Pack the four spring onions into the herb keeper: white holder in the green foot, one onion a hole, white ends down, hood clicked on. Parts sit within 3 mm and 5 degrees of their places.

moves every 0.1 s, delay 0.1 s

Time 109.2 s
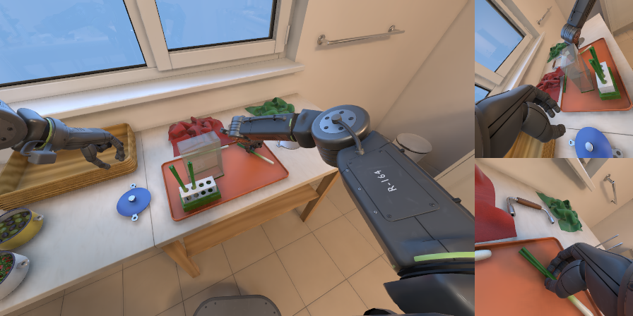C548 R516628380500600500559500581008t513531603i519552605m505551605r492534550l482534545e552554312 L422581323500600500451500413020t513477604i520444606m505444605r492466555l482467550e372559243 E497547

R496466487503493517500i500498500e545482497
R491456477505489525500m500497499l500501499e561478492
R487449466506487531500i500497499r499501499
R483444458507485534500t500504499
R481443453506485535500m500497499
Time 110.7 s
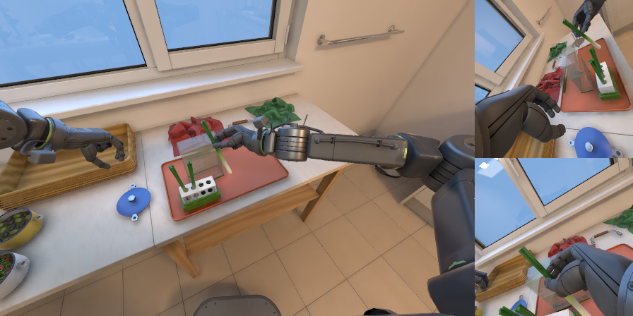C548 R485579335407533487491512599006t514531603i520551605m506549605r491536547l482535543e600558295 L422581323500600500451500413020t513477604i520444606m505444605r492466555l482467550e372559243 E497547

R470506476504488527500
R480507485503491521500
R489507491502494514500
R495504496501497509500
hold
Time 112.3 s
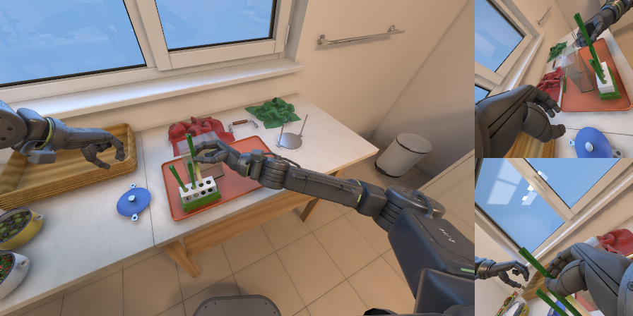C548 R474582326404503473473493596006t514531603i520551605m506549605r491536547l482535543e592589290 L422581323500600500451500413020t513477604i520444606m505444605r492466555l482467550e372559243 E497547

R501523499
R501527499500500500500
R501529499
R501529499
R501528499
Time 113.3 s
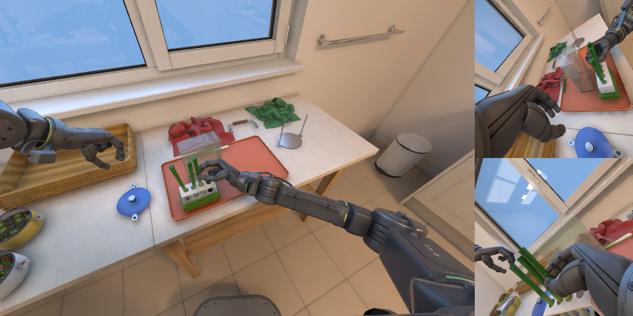C548 R474601327404502473473492596006t514531603i520551605m506549605r491536547l482535543e589601282 L422581323500600500451500413020t513477604i520444606m505444605r492466555l482467550e372559243 E497547

hold
hold
hold
Rt500503499i500499500m500498499 L505490502499498499500e502504511
R502500500t499500500i499500500m500499500 L512481507499495498500e505508523
R505500500t500499500i500501500m500501500 L523475516497487496500e510508541
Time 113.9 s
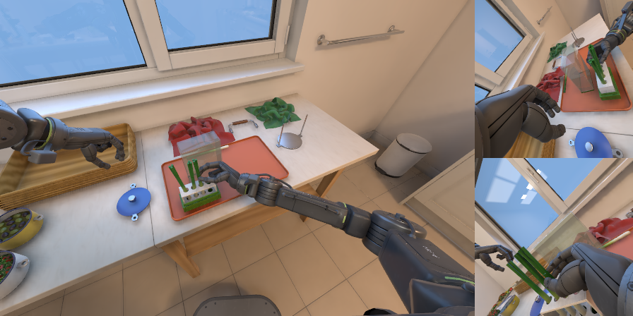C548 R474603327404502473473492596007t514531603i520551605m506549605r491536547l482535543e588602282 L422581323500600500451500413020t513477604i520444606m505444605r492466555l482467550e372559244 E497547

R510500502500500499500t500498500i500502500m500502500 L535477524496479494500e514498551
R521499504500501497500t500498500i500503500m500502500 L548483531494471493500e519481560
R531496505501501492500t500497500i500503500m500503500 L557490534494467494500e523464562
R535488500503502482500t499496501m500504500r500500503l500499501e522475502 L566499535494464497500e532449564
R533481493503503472500t499496501r500499503l500498505e539428519 L571506535495462499500e544437567
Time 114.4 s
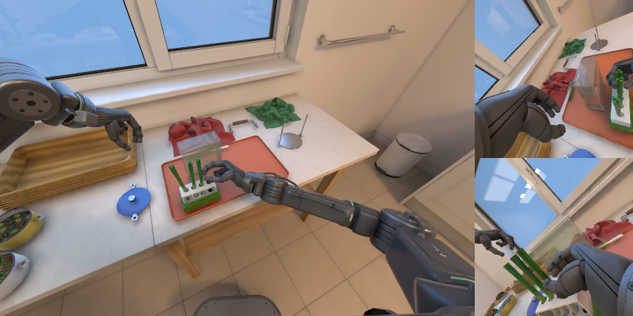C548 R480603328404506474473493596012t514528604i520554605m506552605r491536547l482535543e593598282 L437573333509599494479496402020t513477604i520444606m505444605r492466555l482467550e378557263 E497547

R528477484503502463500i500501500r500498506e533387534 L573513532497462503500e559429565
R528474479502501457500t499498500m499501500r500499503l500500502e524362537 L570515528500463507500e574425560
R528479483502503459500r500500503l500500501e506366526 L559515521503468509500e579431547
R527482484501503459500r500500502l501500501e491377513 L546512514505474510500e575442533
R527487482501501459500t500499500e480386504 L529507508505481508500e558459519
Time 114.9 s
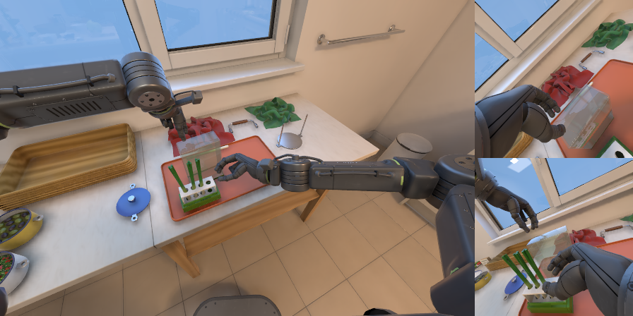C549 R490596323415548478476502597019t513524604i520555605m505556605r492534553l482533547e604560291 L465578345508599494530492405020t513477604i520444606m505444605r492466555l482467550e401529288 E497547

R527490480500500458500r500500502l500500501e472397497 L516503503504488506500e540474510
R528494478500500458500l500500502e472418493 L506501501503494504500
R528498476499499458500r500500501e474442494
R527503474499497460500
R524507473499496462500 L500500499500500500500
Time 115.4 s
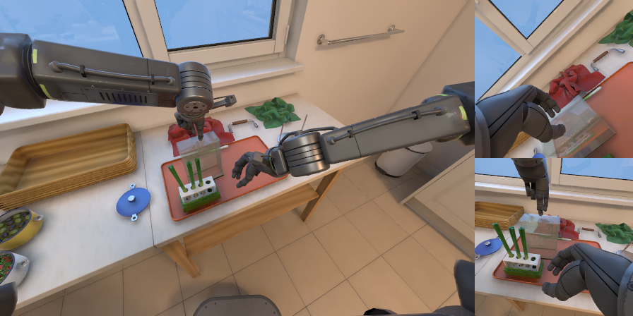C548 R503594316453586479482514597020t513523604i520556605m505556605r492534555l482533550e596523291 L473580348500600500547500411020t513477604i520444606m505444605r492466555l482467550e418518293 E497547

R519509477499496466500
R513510481499497471500
R507509488499498479500
R502507493500498486500
R500505497500499492500
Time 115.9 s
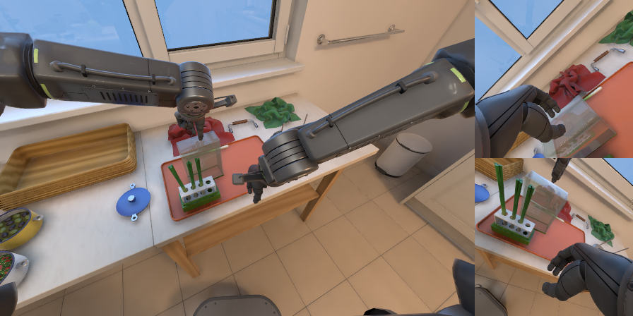C548 R512597307496597475486524596020t513523604i520556605m505556605r492534555l482533550e582511292 L473580348500600500547500412020t513477604i520444606m505444605r492466555l482467550e418518293 E497547

hold
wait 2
R500499499
hold
hold
L499499499
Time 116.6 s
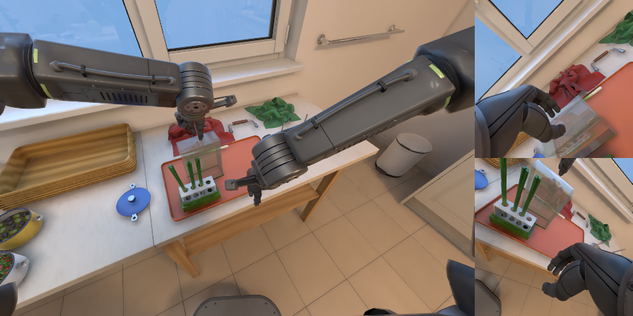C548 R512599306503597475487525596020t513523604i520556605m505556605r492534555l482533550e578510294 L473580348500600500547500411020t513477604i520444606m505444605r492466555l482467550e418518293 E497547

hold
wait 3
Lt500504501i500495501m500498500r500500501
Lt500514502i500485502m500490502r499501512l501502505
Lt500525501i499476500m499479502r499494532l501500522
Lt500528498i498476498m499477501r497463544l497479539
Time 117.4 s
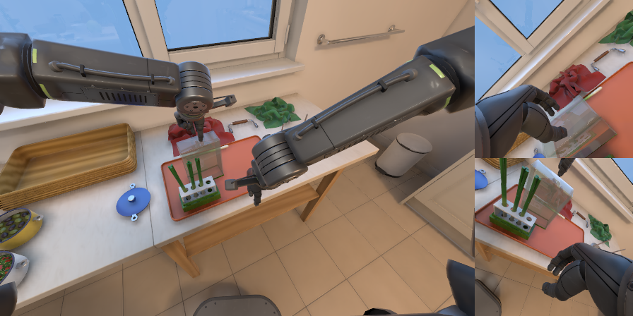C548 R512599306503597475487525596020t513523604i520556605m505556605r492534555l482533550e578510294 L472580348500600500547500411038t512486606i520433608m505437607r491468564l483469553e418518293 E497547

Lt500520497i498482497m498477498r499449533l493449531
Lr499457513l494447511
Lr500477500l497471497
Lm500498499r500489498l500490496
L500501499l500496498
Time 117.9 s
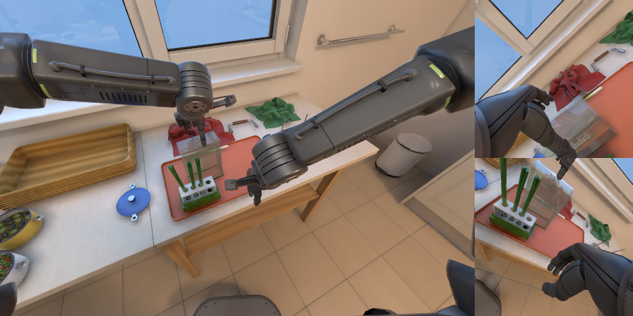C548 R512599306503597475487525596020t513523604i520556605m505556605r492534555l482533550e578510294 L472580348500600500547500411081t512510603i518413605m503411605r490414603l476417588e418518293 E497547

L500509498e504498501
L500518498l500498499e507496502
L500523498e511494502
L500523499e512494502
L500519499e509497502
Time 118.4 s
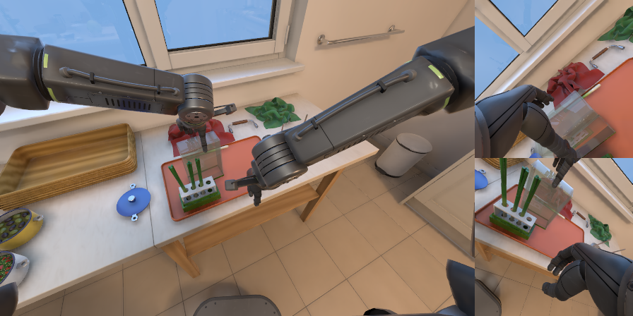C548 R512599306503597475487525596020t513523604i520556605m505556605r492534555l482533550e578510294 L473586348500600500547500411081t512510603i518412605m503411605r490410602l476412586e419517293 E497547

L500515499e506501503
L500511499
L499507499
hold
L500501499
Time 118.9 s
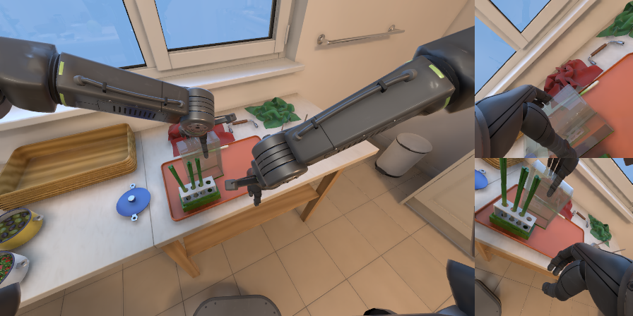C548 R512599306503597475487525596020t513523604i520556605m505556605r492534555l482533550e578510294 L472591348500600500547500411081t512510603i518412605m503411605r490410602l476412586e422517294 E497547

hold
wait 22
Lt500498501i500501500m500501500
Lt500490501i500506500m500507500r500506500l500504502
Lt500489501i500511500m500512500r500512500l501509504
Lt500489500i500510499m500512500r500512500
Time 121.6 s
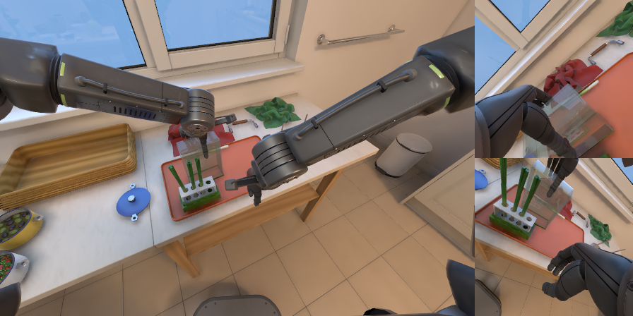C548 R512599306503597475487525596020t513523604i520556605m505556605r492534555l482533550e578510294 L473592348500600500547500411081t512508604i518416606m503413605r490412602l476414587e422517294 E497547

Lt500500501i500510500m500512500r500512500l500505503
Lt500509498i500512500m500512500r500512500l500508502
Li500513500m500512500r500512500l500512502
Lt500501500i500501500m500502500r500506500l500509501
Lt501489502m500497500
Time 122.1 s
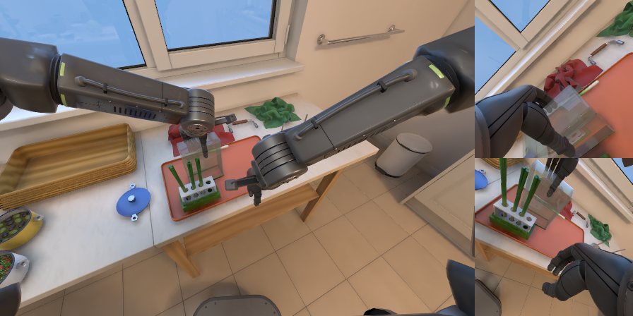C548 R512599306503597475487525596020t513523604i520556605m505556605r492534555l482533550e578510294 L472592348500600500547500411061t512507604i518434605m503433605r490432602l477428592e422517294 E497547

Lt501482503i500499500m500497500r500501500
Lt500483502i500505500m500501500
L500497499t499489500i500507499r500503499
L500493499t499491500i500509499m500504499r500505499l500502500
L497484496502500503500t499491500i500510499m500504499e504486493
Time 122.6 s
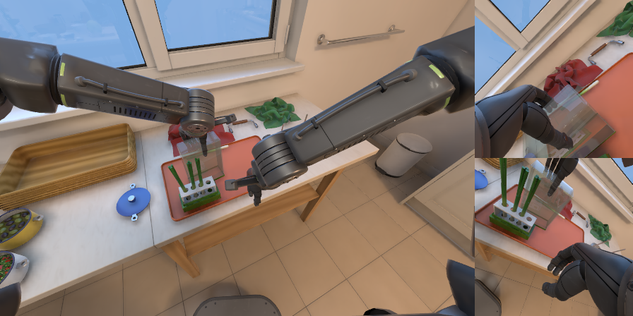C548 R512599306503597475487525596020t513523604i520556605m505556605r492534555l482533550e578510294 L472592348500600500547500411053t514496606i518431606m503431605r489432603l477432592e422517294 E497547

L492475491503500507500t499490500m500504499l500503500e511470485
L480469485504500510500e509459476
L466468482504499510500t499489500l501501500e494463470
L454471482r501504499e475475467
L446477483e460488466
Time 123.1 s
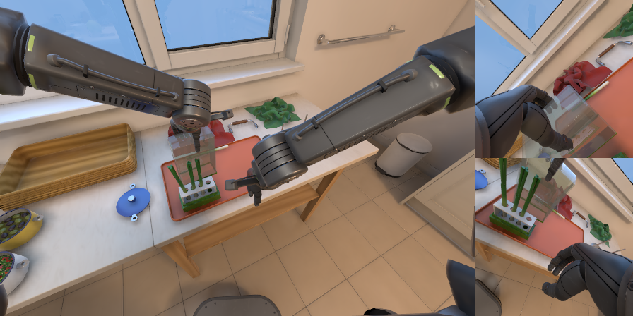C548 R512599306503597475487525596020t513523604i520556605m505556605r492534555l482533550e578510294 L467583345491600504546508412052t513498605i518433605m503433605r489434602l477434592e423506287 E497547

L443481484500500500500e451497464
L442483483499500499500e445508463
L442484482498500497500e443515459
L443486480498500496500e445520456
L444487480498500496500e449523454
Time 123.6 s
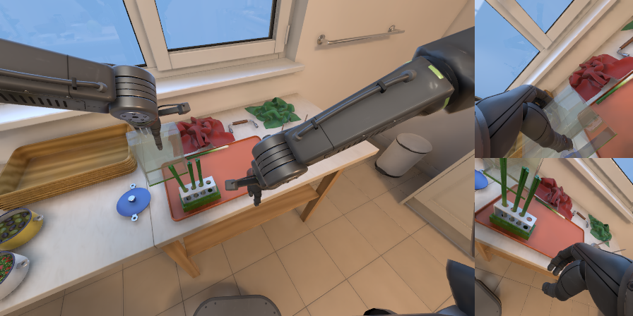C548 R512599306503597475487525596020t513523604i520556605m505556605r492534555l482533550e578510294 L444574339490599504546508412052t513498605i518434605m503433605r490434602l477434592e403505272 E497547

L446488479498500495500e450533455
L451489481497500495500t500488500l499500500e455539460
L458491483497500495500e462541466
L468494486498500496500
L478495490m500502500r500503500l500501500
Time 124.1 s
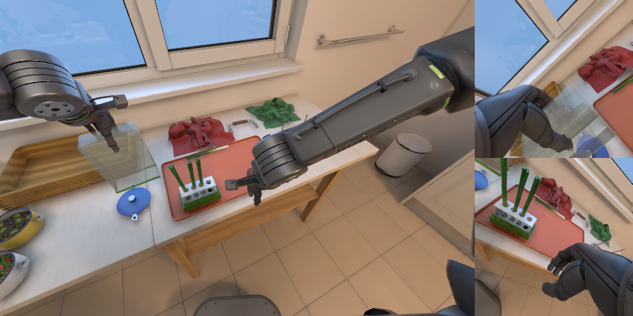C548 R512599307503597475487525596020t513523604i520556605m505556605r492534555l482533550e578510294 L423570331498600501547502412052t513498605i518434605m503433605r490434602l476434592e383518254 E497547

L488497493
hold
hold
hold
hold
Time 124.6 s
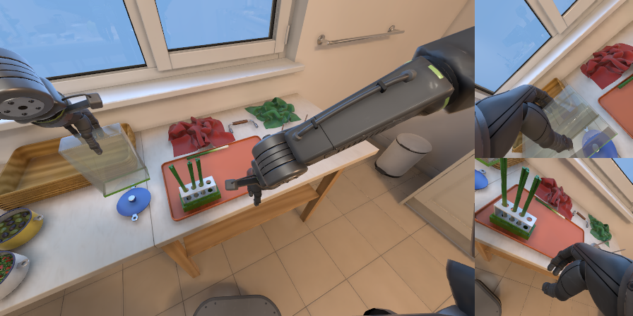C548 R512599307503597475487525596020t513523604i520556605m505556605r492534555l482533550e578510294 L417569329500600500547500412052t513498605i518434605m503433605r490434602l476434592e378524249 E497547

hold
hold
L502498499
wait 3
R496498508501498502500
R489495519502497504500t500505499i500498499m500498499r500500499l500500499
R480494537503493509500t500501500i500499500m500499500r500499500l501500500e502510506
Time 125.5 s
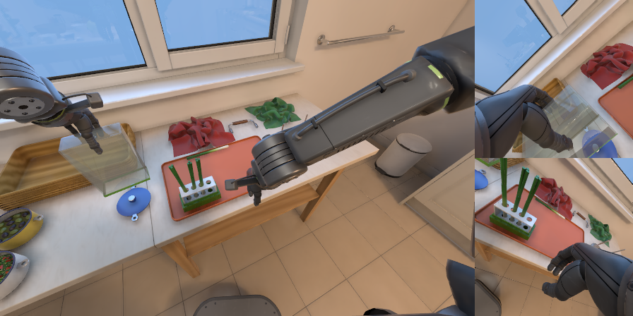C548 R512599307503597475487525596020t513523604i520556605m505556605r492534555l482533550e578510294 L417569329500600500547500412052t513498605i518434605m503433605r490434602l476434592e378524250 E497547

R473494551505490514500t500503500m500499500e503516509
R470496562508488517500t501506498i500497499m500497499r500500498l500500498e502522513
R469499568510488517500t500499500i500500501m500500501r500501500l499500500e498527516
R469504570512490516500i500501501m500501501r500500501l500500501e492530519
R469509571514492514500e485534521
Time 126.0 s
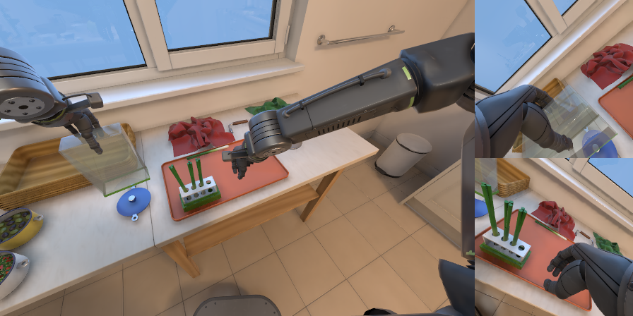C548 R501597328490598482471514595012t513528603i520553605m505553605r492534554l482533549e579516298 L417569329500600500547500412052t513498605i518434605m503433605r490434602l476434592e378524249 E497547

R468514570516494512500t500498501e478537523
R468520568517496509500e473542523
R467525566518498506500e466547523
R466529563519499504500
R464532559521501501500e459561517
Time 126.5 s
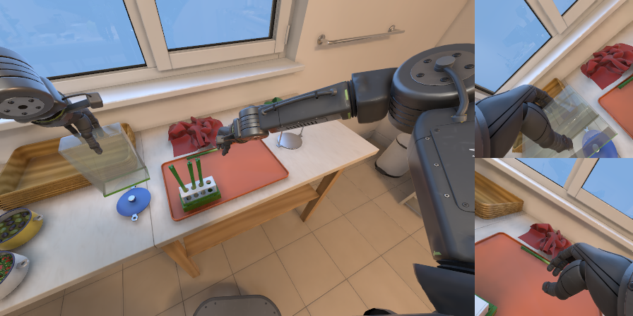C548 R487603357476597500462491592018t513524605i520555606m505555605r492533556l482533550e569531307 L417569329500600500547500412052t513498605i518434605m503433605r490434602l476434592e378524249 E497547

R464533553521502498500e455564512
R467532544520504495500e452558506 Le501500502
R472527534519504494500e453547501
R479519523515504495500
R486512513511503496500
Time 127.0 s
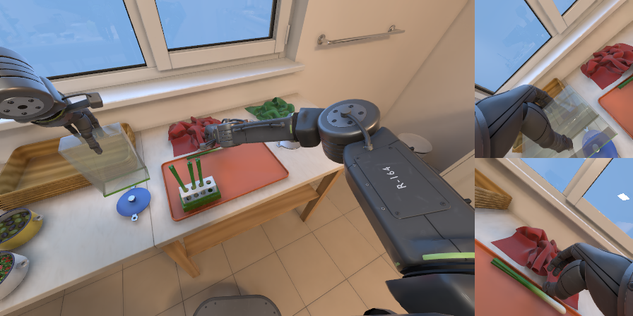C548 R474616379480595526463469587018t513524605i520555606m505555605r492533556l482533550e551552311 L417569329500600500547500412052t513498605i518434605m503433605r490434602l476434592e378524249 E497547

R493506506507502498500
R498502501
hold
hold
hold
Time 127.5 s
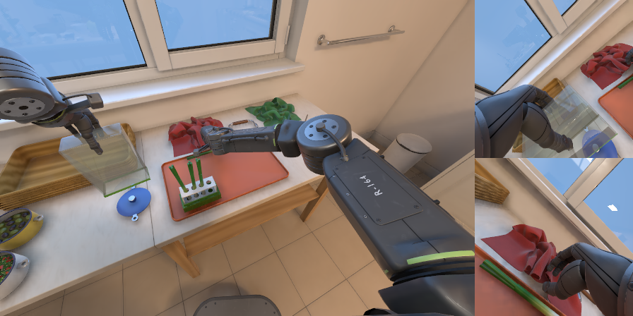C548 R470620383485592535464461585018t513524605i520555606m505555605r492533556l482533550e545558311 L417569329500600500547500412052t513498605i518434605m503433605r490434602l476434592e379524249 E497547

R501504499
R501509499
R501513499
R502513499
R502511499 Lt498488500m501502500r500504499l501501500
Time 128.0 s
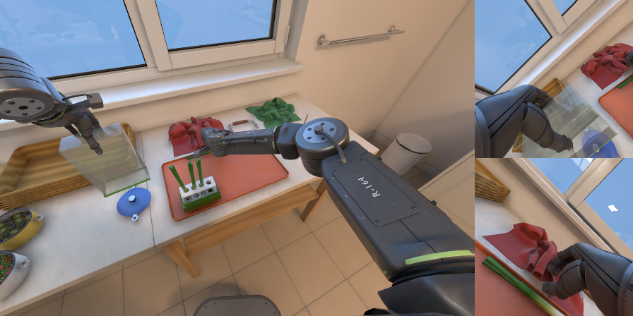C548 R470622384485592536464461585018t513524605i520555606m505555605r492533556l482533550e544560311 L417569329500600500547500412052t513498605i518434605m503433605r490434602l476434592e379524249 E497547

R501508498
R502505495
R504502491
R507500486
R509499483t500496501 Lt500488501l500501500
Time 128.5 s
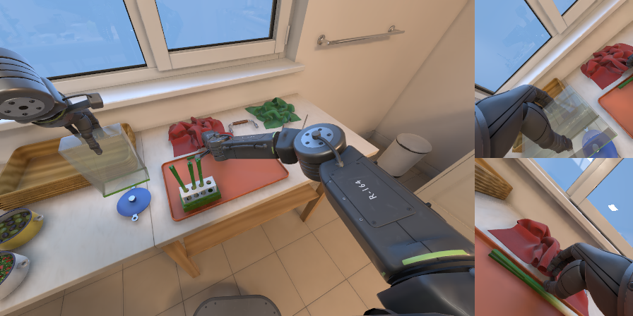C548 R471626383485592536464461585015t513527604i520555606m505555605r492533556l482533550e545563310 L417569329500600500547500412052t512498605i518434605m504433605r490434602l477434592e379524249 E497547

R509497481t500494501e515493502
R509494481t500493501
R508490483t499493501
R507487487t500497501
R504489492t500501500
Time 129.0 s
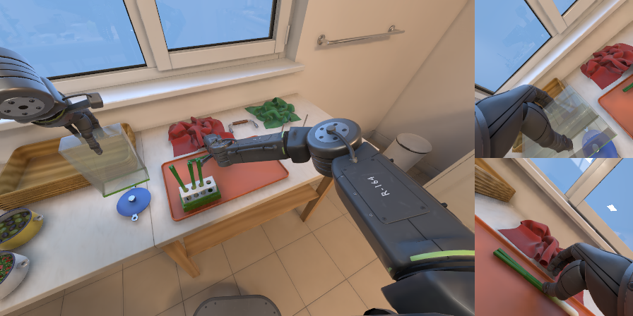C548 R474624376485592536464461585020t513522605i520555606m505555605r492533556l482533550e551560311 L417569329500600500547500412052t513498605i518434605m504433605r490434602l477434592e378524249 E497547

hold
R501497498
hold
Rt500501500
hold
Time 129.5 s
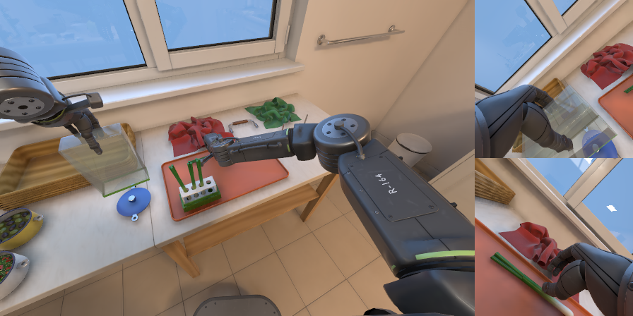C548 R474621374485592536464461585019t513523605i520555606m505555605r492533556l482533550e553558311 L417569329500600500547500412052t513498605i518434605m504433605r490434602l477434592e378524249 E497547

Lt501487500l499501500
hold
R501499499499499499500
R499500498496497497500
R497501497492495494500
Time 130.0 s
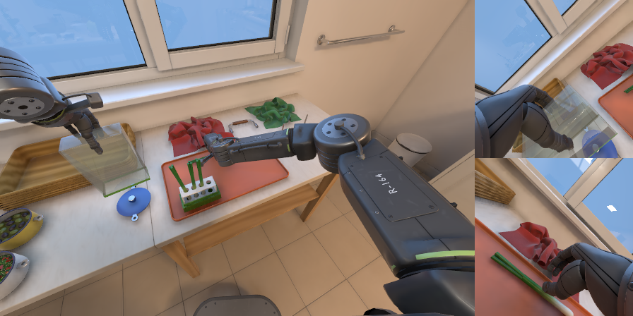C548 R474621374485592535463461585018t513524605i520555606m505555605r492533556l482533550e553558311 L417569329500600500547500412052t514498605i518434605m504433605r490434602l476435592e378524249 E497547

R495502495488495491500e484487500
R495501496485496490500e481491500 Lt499488501m499502500
R494502495483498490500e479497499
R495501497483500492500e480501498
R495503497484502494500
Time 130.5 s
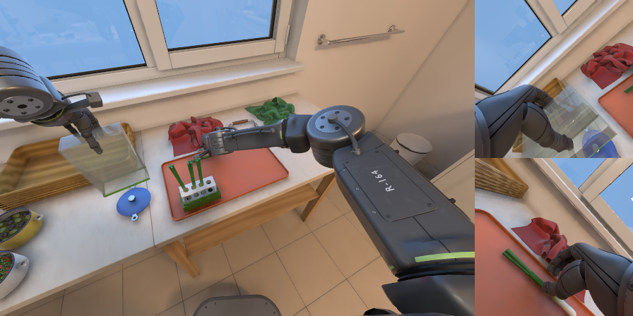C548 R473622373494598519455480587018t513524605i520555606m505555605r492533556l482533550e548554312 L417569329500600500547500412052t514498605i518434605m503433605r489435602l476435592e379524249 E497547

R496503498487503496500
R497503498490503498500
R499505498493503499500e491514498 Lt498488500r501503500
R500511498e495521498
R501515498499501500500e497522498
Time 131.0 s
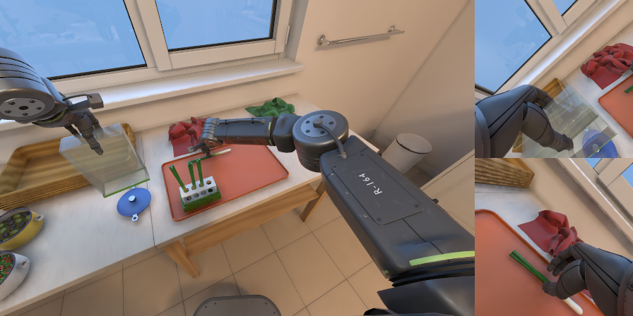C548 R471624372500600501458499591018t513524605i520555606m505555605r492533556l482533550e542556311 L417569329500600500547500412052t513498605i518434605m503433605r490434602l476435592e379524249 E497547

R501514499e499520497
R501509499e498513498
Re498510499
hold
R502501499
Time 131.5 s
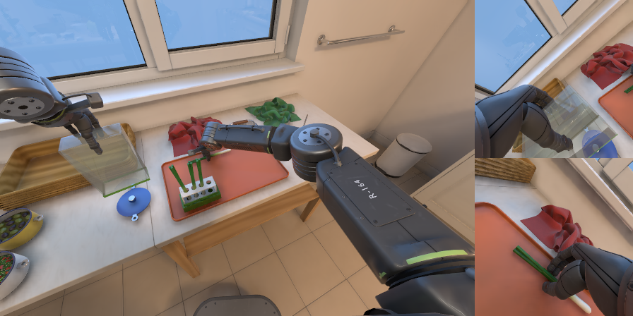C548 R471629372500600500458500591018t513524605i520555606m505555605r492533556l482533550e541563310 L417569329500600500547500412052t513498605i518434605m503433605r490434602l476434592e378524249 E497547

hold
hold
Rt500503500i500496500m500497500
Rt500505500i500494500m500495500
Rt500506500i500493500m500494500
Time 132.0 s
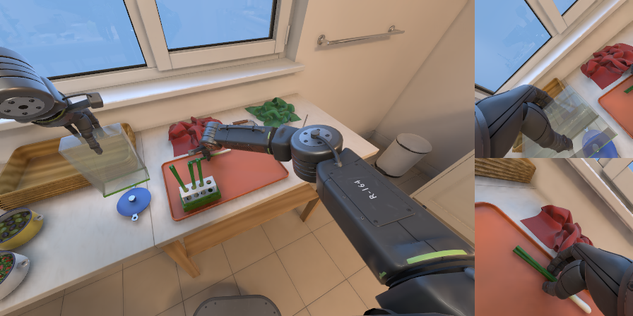C548 R471629372500600500458500591016t513525605i520554606m505553606r492533556l482533550e542563310 L417569329500600500547500412052t513498605i518434605m503433605r490434602l476434592e379524250 E497547

Rt500506500i500493500m500494500
Rt500505500i500492500m500494500
Rt500502499i500495499m500498499
Rt500507498i499496498m500497498r500500499l500500499
Rt501512496i498495497m500496497r500500497l500500498
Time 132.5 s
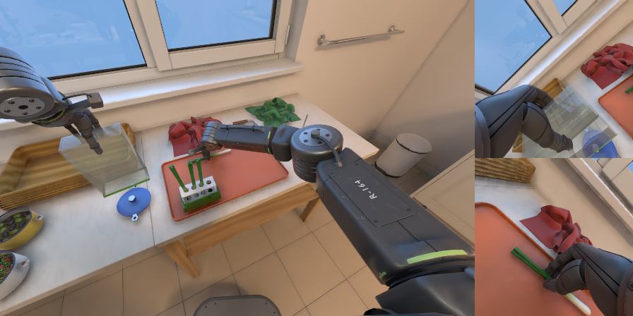C548 R471629372500600500458500591007t513528605i521548607m505548606r492533556l482533550e542563310 L417569329500600500547500412052t513498605i518434605m503433605r490434602l476434592e379524249 E497547

R501501498 Lm501502499l501501500
R501498498t501512496i499494498m500495498r500500497l501500498
R501494498499500501500l501500498
R503484496497500507500
R505473492495500514500r500500498l500500498
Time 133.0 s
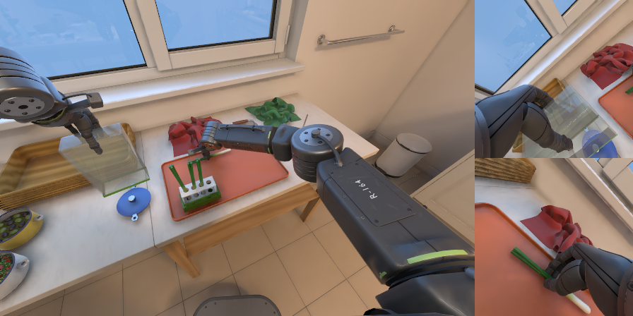C548 R471628371499600499458500591006t513529605i520547606m506548605r492533552l483533547e542563310 L417569329500600500547500412052t513498605i518434605m504433605r490434602l477434591e379524249 E497547

R509459484491500522500e547488504
R513448476488500529500e559489502
R517442469486500533500r500500498l500500498e568492497
R519442465485500535500e568498492
R521446463485499535500
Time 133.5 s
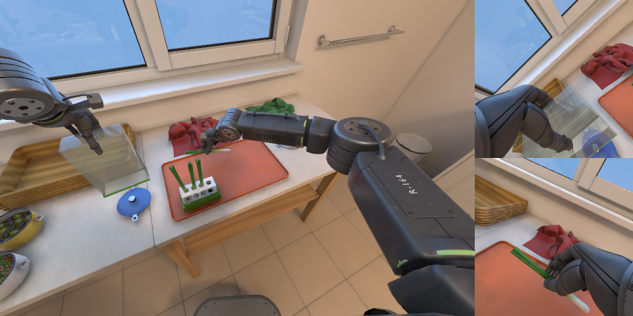C548 R473610363466593486459498591006t513529605i521547606m506548605r492533549l482533545e560559311 L417569329500600500547500412052t513498605i518434605m504433605r490434602l477434591e378524249 E497547

R521451461484499535500
R521458461484499535500t502512497r500501499l500501499
R519464460483499535500
R516470460483499535500 Lt500488501
R512476460483499535500
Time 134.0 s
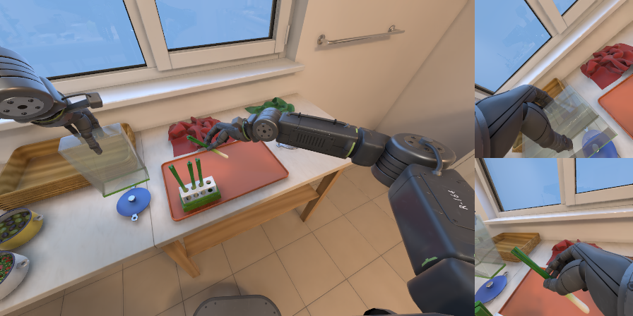C548 R479591347427561469459498591006t513529605i521547606m506548605r492534548l482534543e585563304 L417569329500600500547500412052t513498605i518434605m504433605r490434602l477434591e378524249 E497547

R507481460483499534500r499501499l500501499
R503486462484499532500
R500491469486499528500
R498495476488499524500
R498498484491500518500t502512496r500501500
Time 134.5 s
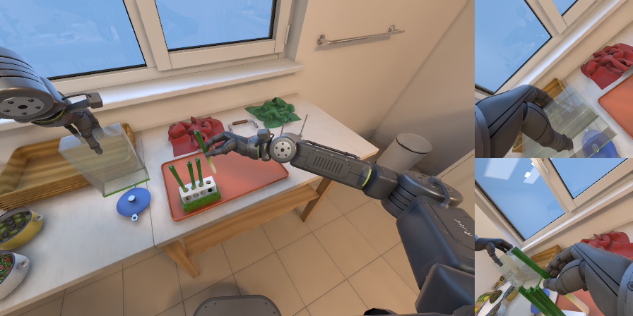C548 R481583333410517460459499591006t513529605i521547606m506548605r491535547l482535542e595580293 L417569329500600500547500412052t513498605i518434605m504433605r490434602l477434591e378524249 E497547

R498499490493500512500
R499499495496500507500
hold
hold
hold
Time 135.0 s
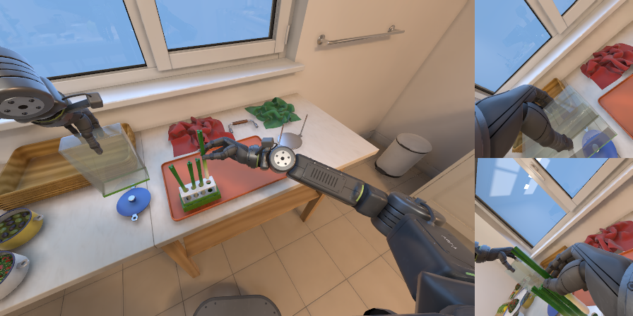C548 R480582330409501459459500591006t513529605i521547606m506548605r491536547l482535542e592592287 L417569329500600500547500412052t513498605i518434605m504433605r490434602l477434591e378524249 E497547

R501500499
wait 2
R500507499500500499500
R499515499500500497500
R499522498
R500524498
